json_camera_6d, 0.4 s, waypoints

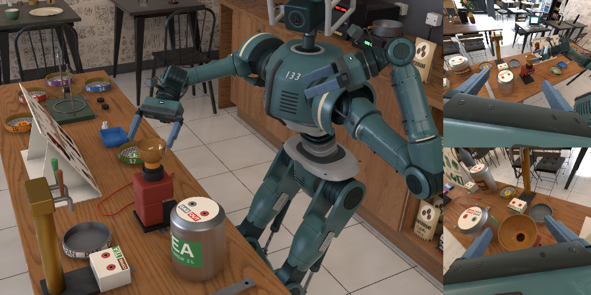R -198 -23 1399, -30 87 -38, -93 -18 32, 110. L 201 -143 1159, -91 33 24, 10 -39 91, 110. Base. Camera 934, 1 -87 -49
{"right": {"position": [-0.198, -0.023, 1.399], "rotation": [-0.209, -0.451, -0.867, -0.930, -0.182, 0.319], "gripper": 0.110}, "left": {"position": [0.201, -0.143, 1.159], "rotation": [-0.398, -0.859, -0.322, 0.104, -0.391, 0.915], "gripper": 0.110}, "base": [0.000, 0.000, 0.000]}

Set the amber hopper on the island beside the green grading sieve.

{"right": {"position": [-0.202, 0.018, 1.403], "rotation": [-0.209, -0.453, -0.867, -0.930, -0.182, 0.319], "gripper": 0.110}, "left": {"position": [0.201, -0.143, 1.159], "rotation": [-0.399, -0.859, -0.322, 0.104, -0.391, 0.915], "gripper": 0.110}, "base": [0.000, 0.000, 0.000]}
